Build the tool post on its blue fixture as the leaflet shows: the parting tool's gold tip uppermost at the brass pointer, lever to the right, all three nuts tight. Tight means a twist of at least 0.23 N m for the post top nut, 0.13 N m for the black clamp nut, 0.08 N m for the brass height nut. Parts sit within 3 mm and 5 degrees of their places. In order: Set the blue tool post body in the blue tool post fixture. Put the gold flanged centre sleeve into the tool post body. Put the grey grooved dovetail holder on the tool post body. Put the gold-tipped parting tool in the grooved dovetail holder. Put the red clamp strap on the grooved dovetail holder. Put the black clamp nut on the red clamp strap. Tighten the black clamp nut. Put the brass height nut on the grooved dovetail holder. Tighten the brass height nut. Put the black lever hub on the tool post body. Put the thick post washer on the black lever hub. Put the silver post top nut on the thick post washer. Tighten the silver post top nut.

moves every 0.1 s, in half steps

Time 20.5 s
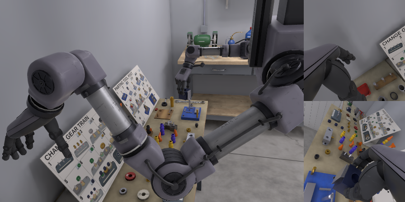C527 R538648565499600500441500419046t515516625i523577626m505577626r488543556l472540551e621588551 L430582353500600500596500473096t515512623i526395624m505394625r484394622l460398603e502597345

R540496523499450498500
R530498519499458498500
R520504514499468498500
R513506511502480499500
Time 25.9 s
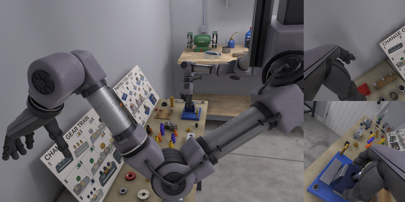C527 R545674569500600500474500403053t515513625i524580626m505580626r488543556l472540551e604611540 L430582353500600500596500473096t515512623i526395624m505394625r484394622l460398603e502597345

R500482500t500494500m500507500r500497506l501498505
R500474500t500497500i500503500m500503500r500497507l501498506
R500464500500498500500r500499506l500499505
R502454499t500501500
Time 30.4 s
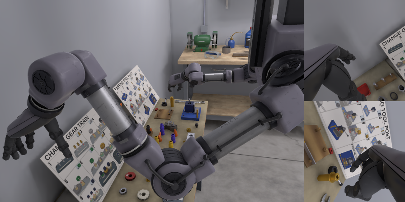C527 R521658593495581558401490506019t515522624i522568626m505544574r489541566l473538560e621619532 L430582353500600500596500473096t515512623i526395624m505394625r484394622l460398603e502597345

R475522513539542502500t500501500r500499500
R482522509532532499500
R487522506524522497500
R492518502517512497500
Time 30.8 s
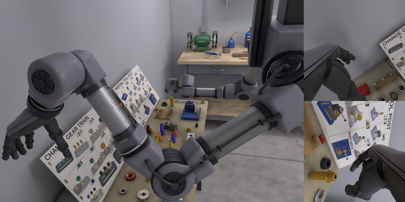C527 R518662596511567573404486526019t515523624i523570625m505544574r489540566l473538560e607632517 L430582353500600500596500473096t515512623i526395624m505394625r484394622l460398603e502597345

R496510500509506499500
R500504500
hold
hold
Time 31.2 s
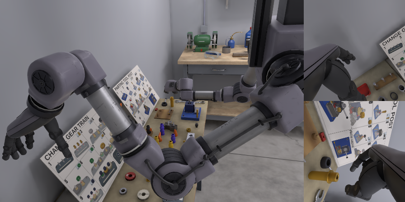C527 R517663596513564576405485528019t515523624i523570625m505544574r489540566l473538560e605633515 L430582353500600500596500473096t515512623i526395624m505394625r484394622l460398603e502597345

R502514499
R503526498
R503538498
R503540501
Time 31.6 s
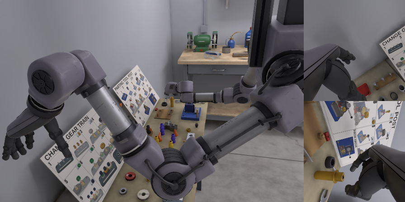C527 R518668596513564576405486528019t515523624i523570625m505544574r489540566l473538560e605634514 L430582353500600500596500473096t515512623i526395624m505394625r484394622l460398603e502597345

R500532500
R500522500
R500514500
hold
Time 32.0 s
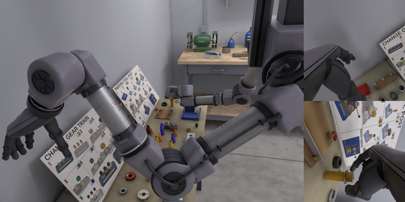C527 R518673596513564576405486528019t515523624i523570625m505544574r489540566l473538560e604634513 L430582353500600500596500473096t515512623i526395624m505394625r484394622l460398603e502597345

hold
hold
Rt500503500i500497500
Rt500507500i499493500
Rt500510500i499491500
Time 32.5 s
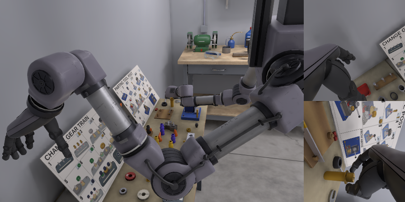C527 R518673596513564576405486528012t515527624i522565626m505544574r489540566l473538560e604634513 L430582353500600500596500473096t515512623i526395624m505394625r484394622l460398603e502597345

Rt500511500i499490500
Rt500503499i500496499l500500499
Rt501509497i499490496m500500497r500500498l500500498
R500500500t502516493i499483492r500500497l500500497
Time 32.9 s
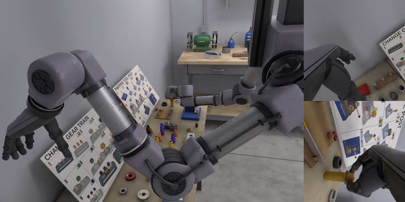C527 R518673596513564576405486528007t515531624i522562625m505544573r489540565l473538558e604634513 L430582353500600500596500473096t515512623i526395624m505394625r484394622l460398603e502597345

Rt502518494m500500497r500500497
Rt503519494i499482493m500500497r500500497l500500498
Rm500500497r500500497l500500498
Rm500500497r500500497l500500498
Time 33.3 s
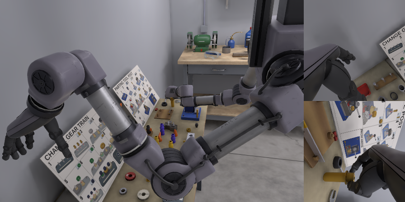C527 R518673596513564576405486528006t514532624i522562625m505544568r489540561l473538555e604634513 L430582353500600500596500473096t515512623i526395624m505394625r484394622l460398603e502597345

Rm500500497r500500497l500500498
hold
Rm500500497r500501497l500501498
hold
R498498501m500500497l500501498
Rm500501498r500501499l500501498
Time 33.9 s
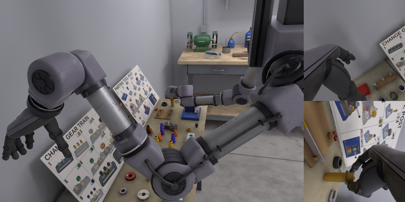C527 R518673596513564576405486528006t514532624i522562625m505544565r488541557l473539553e604634513 L430582353500600500596500473096t515512623i526395624m505394625r484394622l460398603e502597345

hold
R500498500
Rt505518494r500502499l500501500
R500496500
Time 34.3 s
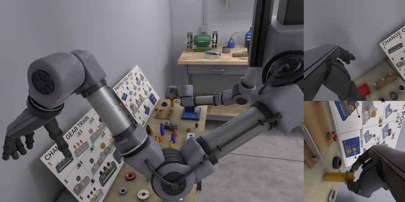C527 R518673596513564576405486528006t514532624i522562625m505545563r488542556l472540551e604634513 L430582353500600500596500473096t515512623i526395624m505394625r484394622l460398603e502597345

R500486500
R500470500
R500450500
R505436497
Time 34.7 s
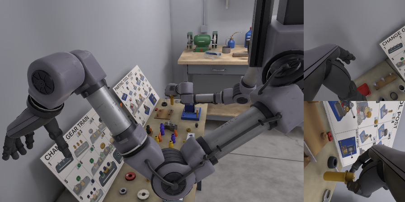C527 R518667596513564576405485528007t515532624i522562625m505545563r488543555l472540551e605634514 L430582353500600500596500473096t515512623i526395624m505394625r484394622l460398603e502597345

R515424486
R529418471
R546420453
R560430440
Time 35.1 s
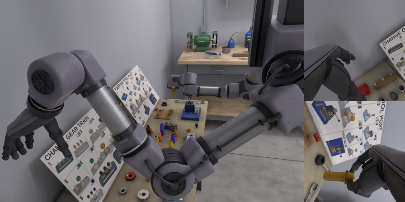C527 R523651590512564576405485528007t515532624i522562625m505545563r488543555l472540551e616630519 L430582353500600500596500473096t515512623i526395624m505394625r484394622l460398603e502597345

R570444431
R574458429
R569474432
R558490441
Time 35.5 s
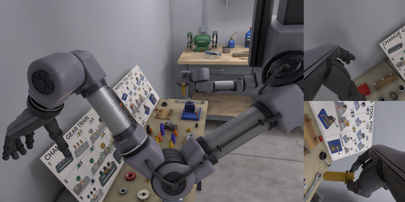C527 R538642575512564576405485528007t515532624i522562625m505545563r488543555l472540551e635622523 L430582353500600500596500473096t515512623i526395624m505394625r484394622l460398603e502597345

R541508459
R527516474
R513514490
hold
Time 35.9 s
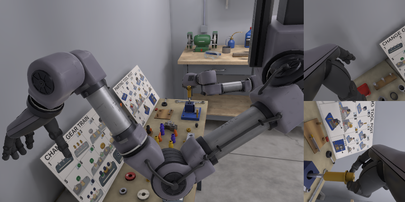C527 R544644569513564576405485528007t515532624i522562625m505545563r488543555l472540551e642620521 L430582353500600500596500473096t515512623i526395624m505394625r484394622l460398603e502597345

R500500500
hold
hold
R503500501497498502500
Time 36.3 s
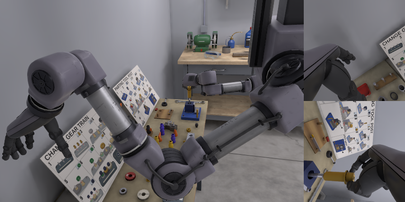C527 R544644569513564576405486528007t515532624i522562625m505545563r488543555l472540551e642620521 L430582353500600500596500473096t515512623i526395624m505394625r484394622l460398603e502597345

R504500502493498504500
R502504503495498503500
R500508500
R499512498
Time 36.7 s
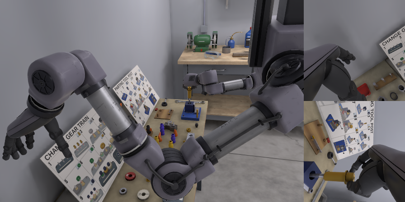C527 R545645569511567574405485528007t515532624i522562625m505545563r488543555l472540551e644617524 L430582353500600500596500473096t515512623i526395624m505394625r484394622l460398603e502597345

R500510500
R501512502
R500498500
R502498499
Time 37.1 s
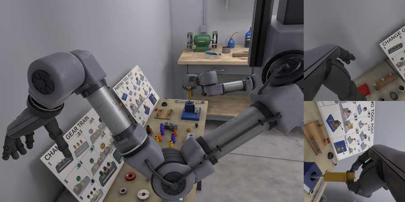C527 R544646569510567574405484527006t514532624i522562625m505545563r488543555l472540551e643618523 L430582353500600500596500473096t515512623i526395624m505394625r484394622l460398603e502597345

hold
hold
hold
hold
R501498502
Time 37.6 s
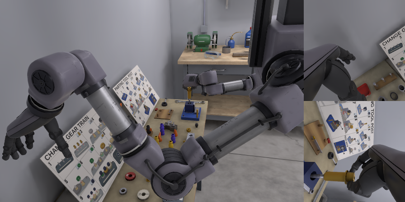C527 R544646569510567574405485527006t515532624i522562625m505545563r488543555l472540551e643617523 L430582353500600500596500473096t515512623i526395624m505394625r484394622l460398603e502597345

R501494502
hold
hold
R499498498
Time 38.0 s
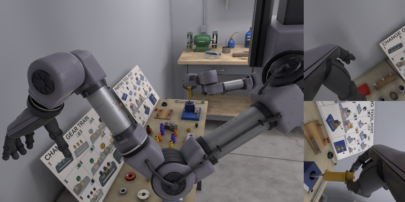C527 R545645569511567574405485528006t515532624i522562625m505545563r488543555l472540551e644616524 L430582353500600500596500473096t515512623i526395624m505394625r484394622l460398603e502597345

hold
hold
R500500500503500501500
R501502502504502502500
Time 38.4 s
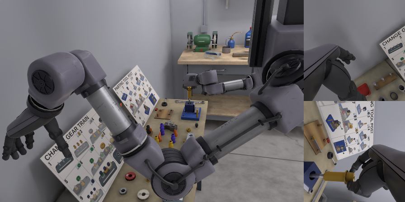C527 R545645569510566574405484527006t515532624i522562625m505545563r488543555l472540551e644617523 L430582353500600500596500473096t515512623i526395624m505394625r484394622l460398603e502597345

R500506500
R500508500
R500510500
R501512502
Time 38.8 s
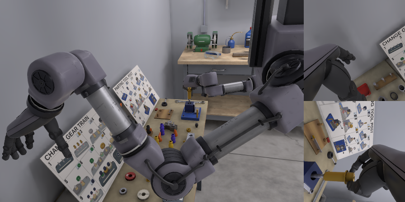C527 R545647569511565575405483528006t515532624i522562625m505545563r488543555l472540551e643619521 L430582353500600500596500473096t515512623i526395624m505394625r484394622l460398603e502597345

R500512500
R500510500
R500510500
R500510500
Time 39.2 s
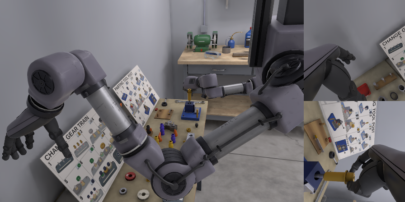C527 R545649569511565575405483528006t515532624i522562625m505545563r488543555l472540551e643621519 L430582353500600500596500473096t515512623i526395624m505394625r484394622l460398603e502597345

R500510500
R500510500
R500510500
R500510500
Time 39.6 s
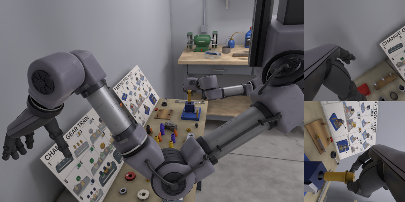C527 R545652569511566575405483528006t515532624i522562625m505545563r488543555l472540551e643622517 L430582353500600500596500473096t515512623i526395624m505394625r484394622l460398603e502597345

R500510500
R500510500
R500510500
R500512500
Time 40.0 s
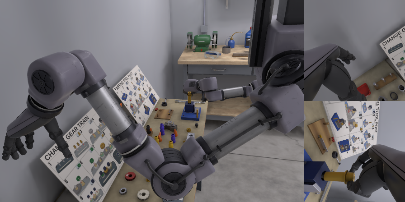C527 R545654569511566575405483528006t515532624i522562625m505545563r488543555l472540551e643624515 L430582353500600500596500473096t515512623i526395624m505394625r484394622l460398603e502597345

R500512500
R500510500
R500510500
R500510500
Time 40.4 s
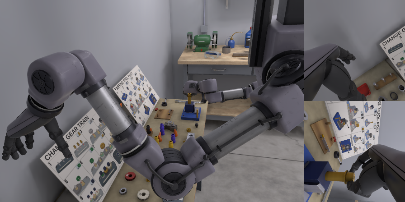C527 R545656569511565575405483528006t515532624i522562625m505545563r488543555l472540551e642625513 L430582353500600500596500473096t515512623i526395624m505394625r484394622l460398603e502597345

R500510500
R500510500
R500510500
R500510500
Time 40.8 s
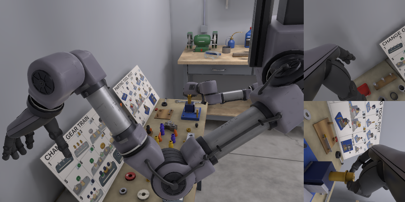C527 R545659569511565575406483528006t515532624i522562625m505545563r488543555l472540551e642626512 L430582353500600500596500473096t515512623i526395624m505394625r484394622l460398603e502597345

R500510500
R500512500
R500512500
R500510500
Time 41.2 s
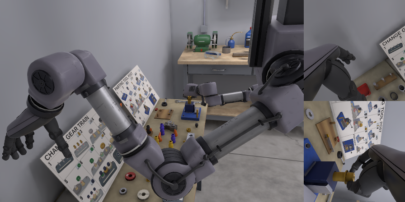C527 R545661569511566575406483528006t515532624i522562625m505545563r488543555l472540551e641627510 L430582353500600500596500473096t515512623i526395624m505394625r484394622l460398603e502597345

R500510500
R500510500
R500510500
R500510500
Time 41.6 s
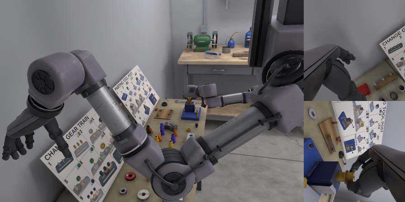C527 R545663569511565575406483528006t515532624i522562625m505545563r488543555l472540551e641628509 L430582353500600500596500473096t515512623i526395624m505394625r484394622l460398603e502597345

R500512500
R500510500
R500510500
R500510500
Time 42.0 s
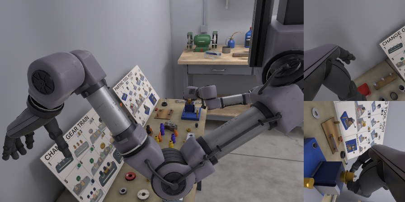C527 R545666569511565575405483528006t515532624i522562625m505545563r488543555l472540551e641629508 L430582353500600500596500473096t515512623i526395624m505394625r484394622l460398603e502597345

R502512499
R502510499
R500510500
R500510500
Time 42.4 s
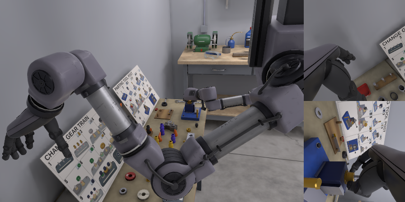C527 R545668569511566575406483528006t515532624i522562625m505545563r488543555l472540551e640630506 L430582353500600500596500473096t515512623i526395624m505394625r484394622l460398603e502597345

hold
hold
R500500500
hold
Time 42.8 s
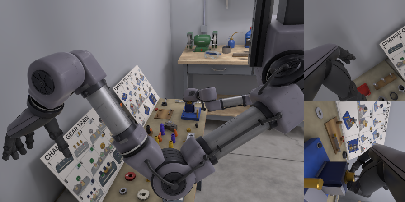C527 R545668569511565575406483528006t515532624i522562625m505545563r488543555l472540551e640630506 L430582353500600500596500473096t515512623i526395624m505394625r484394622l460398603e502597345

R500500500
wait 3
Rt502509497i499490497
R502500499501500502500t500499500i500499500
Ri500501500
hold
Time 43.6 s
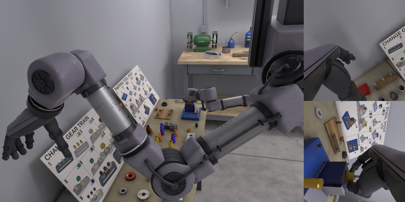C527 R545668569510565575406482528009t514530624i522564625m505545563r488543555l472540551e640630506 L430582353500600500596500473096t515512623i526395624m505394625r484394622l460398603e502597345

Rt500499500i500500499
R500498500i500501500
R500490500t500494500i500504500m500500501
R500478500499500498500t501491500i501509500m500499505r500498504l500498504
R496466498495500499500t501488500i501511500m500500506r500497506l501497506
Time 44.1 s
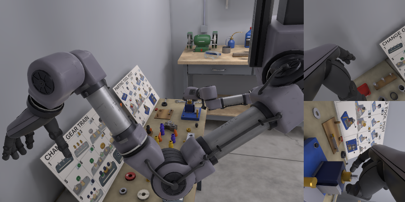C527 R545666569510565575406483528016t514525624i522568625m505544565r488543556l472540552e641629507 L430582353500600500596500473096t515512623i526395624m505394625r484394622l460398603e502597345

R490460492488502500500t500488500i501512500m500500506r500499506
R480466479474508504500t500488500i501511500m500500506r500499506l500499504
R467476466459512509500t500488500i501511500m500499505r500499505
R454486451446514512500t500489500i501511500l500500502
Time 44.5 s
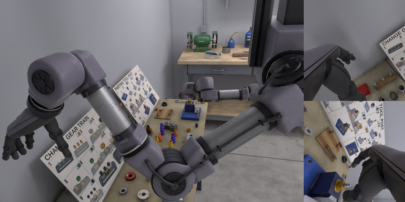C527 R540660563511581558408486537041t515508624i524585625m505544573r489540565l473537558e637629511 L430582353500600500596500473096t515512623i526395624m505394625r484394622l460398603e502597345

R448492442441516515500t500489500i501510500
R442500435436516518500t500489500i501510500
R442506435437516520500
R443514434437518524500
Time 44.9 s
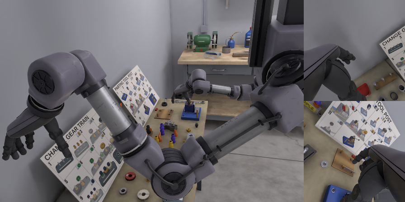C527 R528661548503599516415494552059t515496624i525597626m505543574r489540566l473537559e626633511 L430582353500600500596500473096t515512623i526395624m505394625r484394622l460398603e502597345

R443520434438518526500
R447530436441518527500
R449536440443516530500
R459544448449516529500
